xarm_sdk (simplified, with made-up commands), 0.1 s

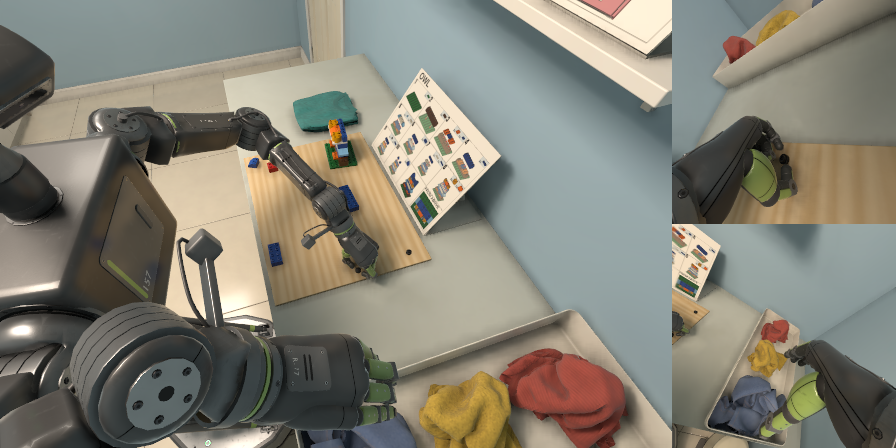R 370 -262 414, 0 0 -100, 100 0 0, 96, tips 15 -12 123, 21 106 124, 4 106 125, -13 107 122, -28 104 102. L 485 82 8, 0 0 -100, -68 74 0, 13, tips 17 -27 106, 18 -67 107, 6 -44 75, -10 -40 66, -22 -39 60. Base. Camera 377 -349 820, 7 59 -80, 99 -16 -3
right.set_servo_cartesian([370.3, -262.4, 413.8, -179.9, -0.1, 90.0])
right.set_gripper_position(850)
right.move_thumb(14.9, -12.0, 123.1)
right.move_index(21.1, 105.6, 124.2)
right.move_middle(3.9, 106.3, 125.3)
right.move_ring(-12.5, 106.7, 121.6)
right.move_little(-28.2, 104.4, 102.2)
left.set_servo_cartesian([484.7, 82.0, 7.7, 179.9, -0.2, -137.4])
left.set_gripper_position(116)
left.move_thumb(16.8, -27.1, 106.2)
left.move_index(17.6, -66.8, 107.3)
left.move_middle(6.3, -43.7, 74.6)
left.move_ring(-9.9, -40.1, 66.0)
left.move_little(-21.6, -38.8, 59.9)
base.move(0.0, 0.0, 0.0)

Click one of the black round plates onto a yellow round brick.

right.set_servo_cartesian([370.5, -262.5, 413.6, -179.9, 0.0, 90.0])
left.set_servo_cartesian([484.8, 82.1, 7.8, 179.8, -0.2, -137.4])
left.set_gripper_position(56)
left.move_thumb(17.8, -32.2, 106.2)
left.move_index(17.6, -62.8, 107.3)
left.move_middle(6.3, -43.3, 74.4)
left.move_ring(-9.9, -40.1, 65.9)
left.move_little(-21.4, -38.9, 60.0)
base.move(0.0, -0.1, 0.0)
